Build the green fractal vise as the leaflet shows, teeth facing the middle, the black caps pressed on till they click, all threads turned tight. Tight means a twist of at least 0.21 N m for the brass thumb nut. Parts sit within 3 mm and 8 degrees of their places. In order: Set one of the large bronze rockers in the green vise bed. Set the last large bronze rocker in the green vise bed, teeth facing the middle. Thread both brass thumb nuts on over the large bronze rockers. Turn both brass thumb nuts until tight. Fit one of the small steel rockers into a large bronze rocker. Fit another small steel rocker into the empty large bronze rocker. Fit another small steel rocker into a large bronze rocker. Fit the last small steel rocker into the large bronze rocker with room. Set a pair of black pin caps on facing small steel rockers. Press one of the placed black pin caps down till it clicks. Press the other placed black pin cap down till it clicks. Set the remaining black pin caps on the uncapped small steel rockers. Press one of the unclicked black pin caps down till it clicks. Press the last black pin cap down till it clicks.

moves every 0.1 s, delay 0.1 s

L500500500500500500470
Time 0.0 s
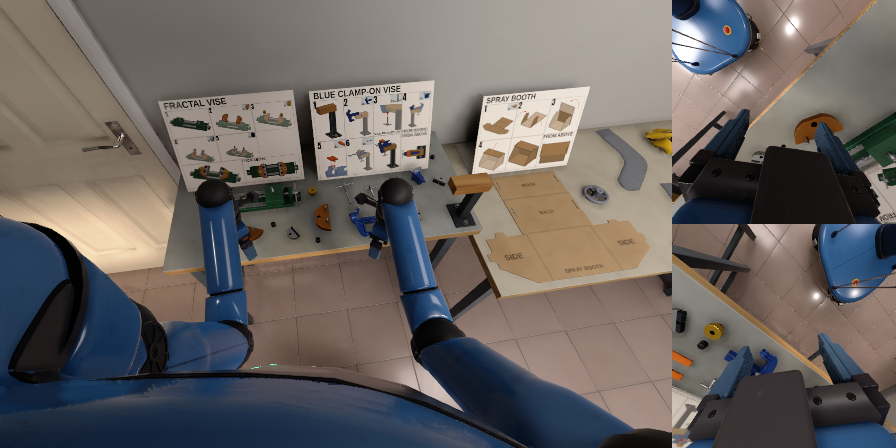C557 R532686353499600503452502412094e547643274 L431687350500600500433500574094e446651275

L500499500502500500500
L500497500504500501500
L502496501505504501500
L506495502504511501500
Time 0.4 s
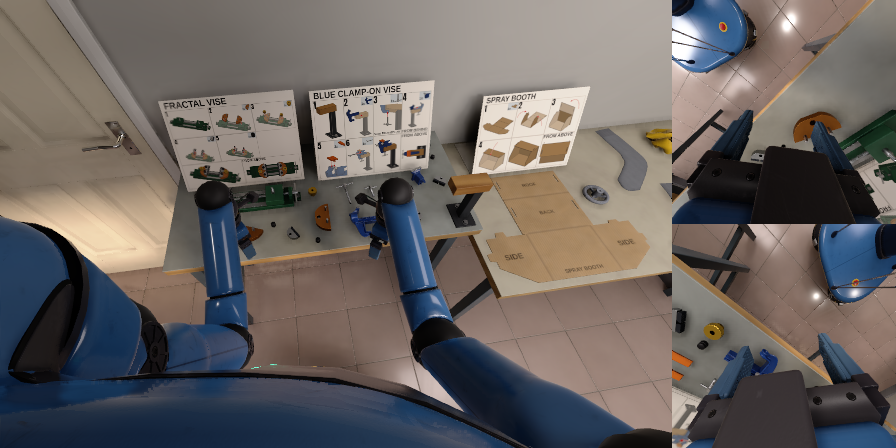C557 R532687353499600502452502412094e547643274 L431686350499600505435496576070e446652273

L514496508506522503500
L524498516509535505500
L536499522510543507500
L546499527511546510500
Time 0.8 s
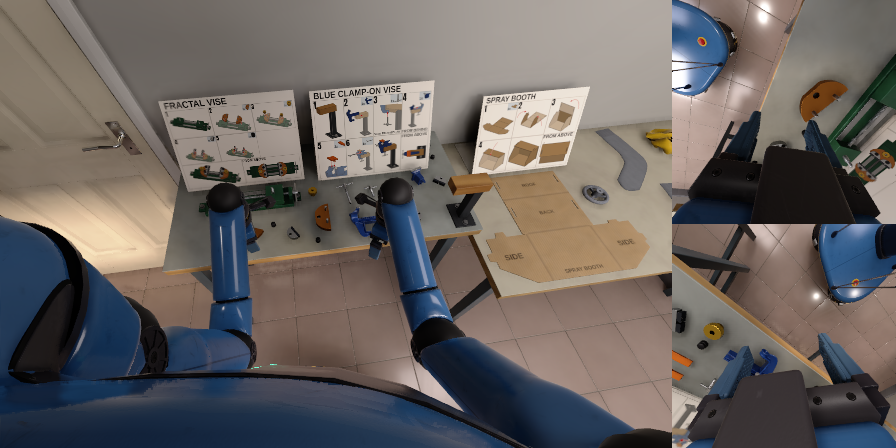C557 R532686353499600503452502412094e547643274 L441685357498598518479482596064e448652271

L550500531512546513500
L552500532512546515500
L553500532511546517500
L553500533511544520500
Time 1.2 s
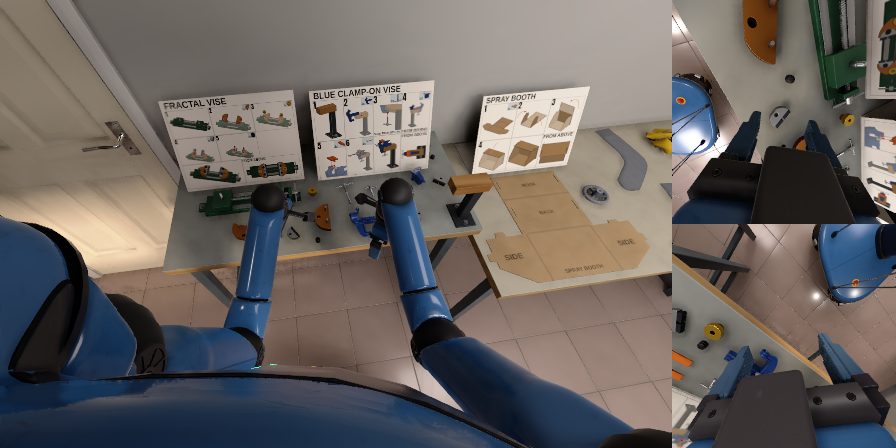C557 R532686353499600503452502412094e547643274 L464685371495593537551470581064e453652273

L550501531511543522500
L545505528511542524500
L535510522510537523500
L524515514508529520500
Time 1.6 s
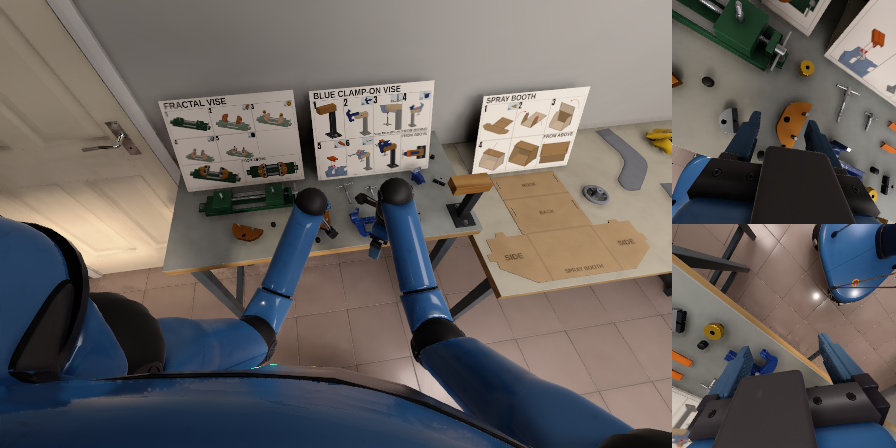C557 R532687353499600502452502412094e547643274 L484687383493583555595489529064e458650277

L512514508506518513500
L504510503503508506500
L500505500
hold
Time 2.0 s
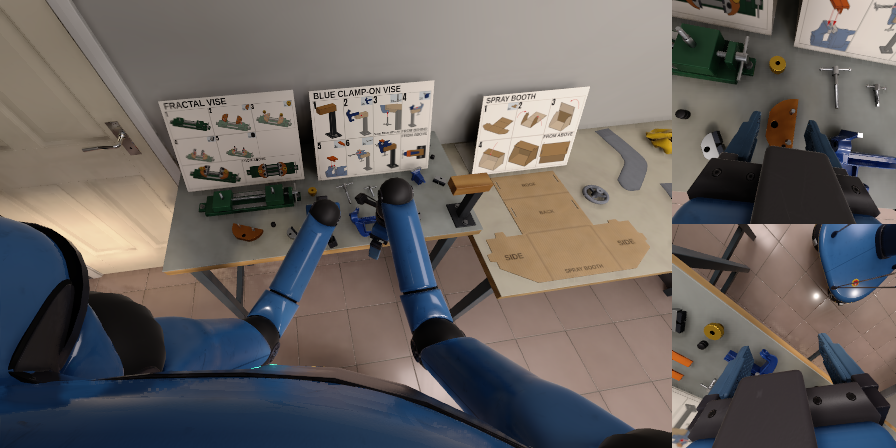C557 R532686353499600503452502412094e547643274 L487692385492579561599500512064e459650277

hold
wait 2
L500501501
L500504501
L499509502
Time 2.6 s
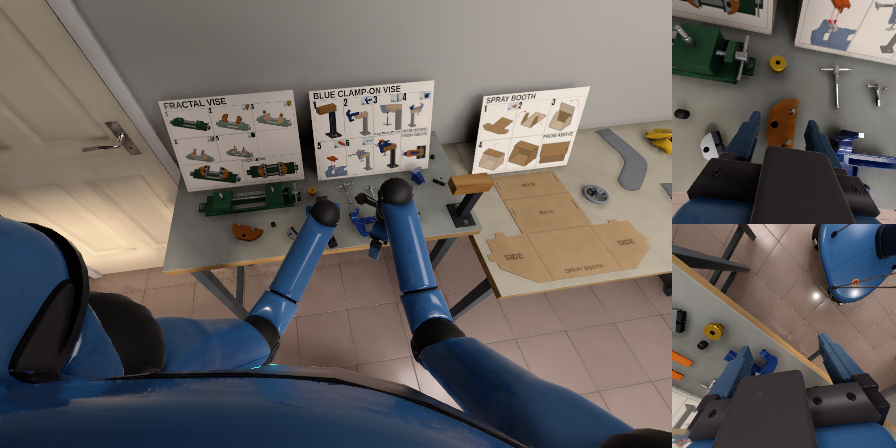C557 R532686353499600503452502412094e547643274 L487692385492579561599500513064e459650277

L499514504
L500516504
L500516504
L499511503
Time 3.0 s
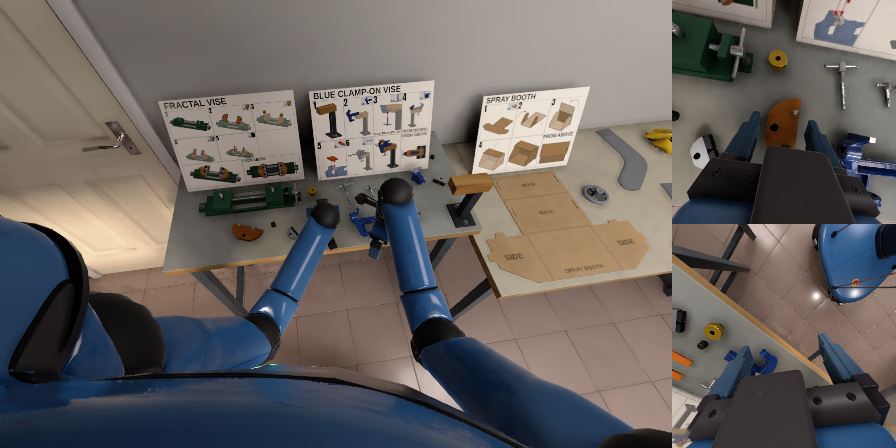C557 R532686353499600503452502412094e547643274 L487699387492579561599500513064e459650278

L499505501
hold
hold
hold
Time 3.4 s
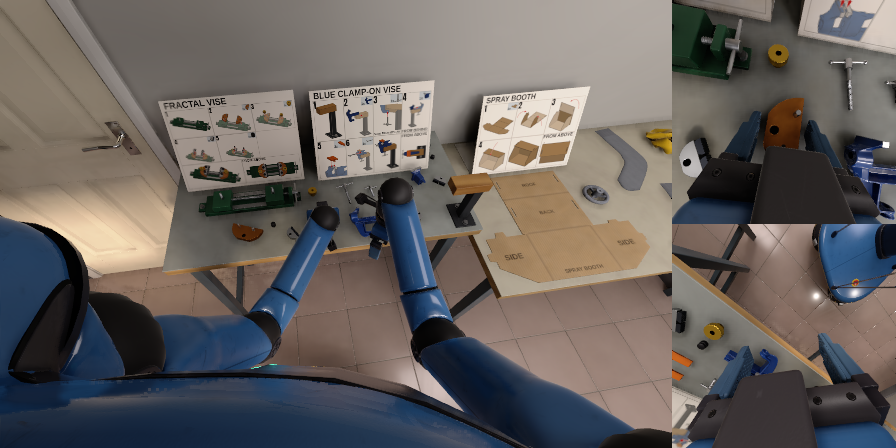C557 R532686353499600503452502412094e547643274 L487701388492579561599500513064e459650279

hold
L500500500500500500460
L500500500500500500460
L500500500500500500460
hold
L500499500500500500460
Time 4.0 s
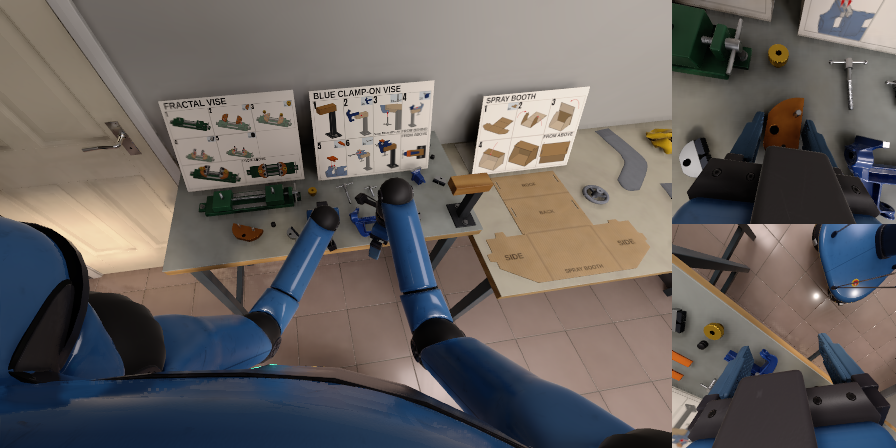C557 R532686353499600503452502412094e547643274 L487701388492579561599500513048e459650279

L500499500500500500490
L500499500500500500490
L500495500500500500490
L500490500
L500476500
